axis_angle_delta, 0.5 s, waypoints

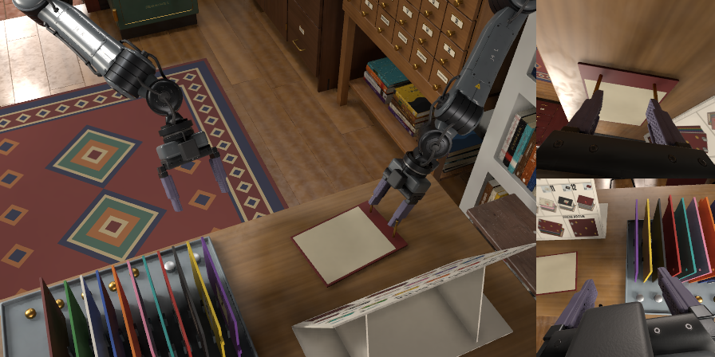R 528 -188 233, 61 30 -73, 49 -87 6, 94. L 439 224 56, 23 -44 -87, 89 46 0, 65. Base. Camera 1271 -58 1081, -68 1 -73, 3 100 -2

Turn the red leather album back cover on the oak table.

right position: 0.0 0.0 0.0
left position: -2.9 -2.3 0.0; rotation: -0.02 -0.01 1.00 21.6; gripper: 6.9
base: 0.0 0.0 0.0
